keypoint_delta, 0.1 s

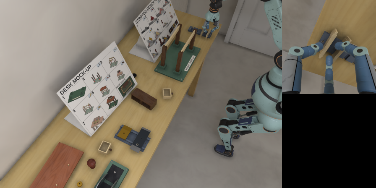R 471 1116 1375, 0 100 0, -88 0 47, 32, tips 0 -24 147, 21 12 147, -20 12 147. Base. Camera 1167, 0 80 59, 100 -1 0

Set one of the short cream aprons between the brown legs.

R500515499496500502504500498t500500500i500501500m501500500 B500500500
